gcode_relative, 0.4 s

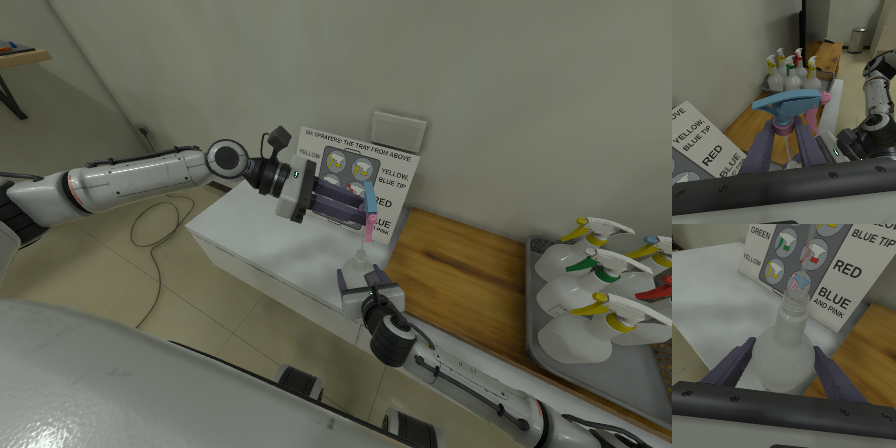R 464 69 444, 73 39 -56, 46 -89 0, 91. L 464 72 680, 26 -87 -42, -95 -30 3, 32. Base. Camera 145 25 998, 63 21 -74, 32 -95 0

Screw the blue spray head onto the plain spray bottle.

T1 G91 G1 X0.0 Y0.0 Z0.0 A0.0 B0.0 C0.0 S82.5
T2 G91 G1 X-2.7 Y-0.2 Z-65.1 A0.0 B0.0 C0.0 S0.4
